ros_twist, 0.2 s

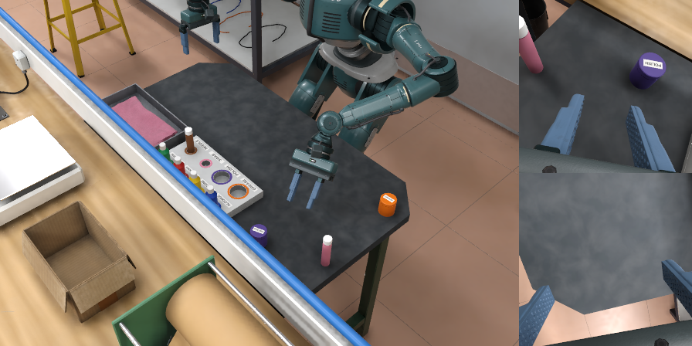R 411 -235 165, 8 9 -99, 100 0 8, 110. L 596 428 99, 66 23 -71, 33 -94 0, 44. Base. Camera 1327 1141 1212, -45 -54 -71, -76 65 -1

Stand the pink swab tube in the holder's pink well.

right_twist: {linear: {x: 0.000, y: 0.000, z: 0.000}, angular: {x: 0.00, y: 0.00, z: 0.00}}
right_gripper: {position: 0.110}
left_twist: {linear: {x: 0.006, y: 0.178, z: -0.005}, angular: {x: 0.00, y: 0.00, z: 0.22}}
left_gripper: {position: 0.044}
cmd_vel: {linear: {x: 0.000, y: 0.000}, angular: {z: 0.00}}
